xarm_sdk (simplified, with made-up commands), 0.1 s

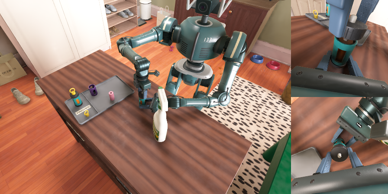R 498 -169 105, 1 -1 -100, 51 86 0, 47. L 497 -168 15, 16 -91 -38, -98 -17 -1, 46. Base. Camera 1061 153 800, -59 -31 -75, -47 88 0
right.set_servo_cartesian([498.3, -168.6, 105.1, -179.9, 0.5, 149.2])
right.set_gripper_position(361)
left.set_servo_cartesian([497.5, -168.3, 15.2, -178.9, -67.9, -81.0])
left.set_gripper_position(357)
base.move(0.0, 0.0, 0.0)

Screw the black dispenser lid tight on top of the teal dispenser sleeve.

right.set_servo_cartesian([498.3, -168.8, 96.7, -179.9, 0.5, 149.2])
right.set_gripper_position(299)
left.set_servo_cartesian([497.4, -168.0, 15.1, -179.0, -67.9, -80.8])
left.set_gripper_position(287)
base.move(0.2, -0.2, 0.0)
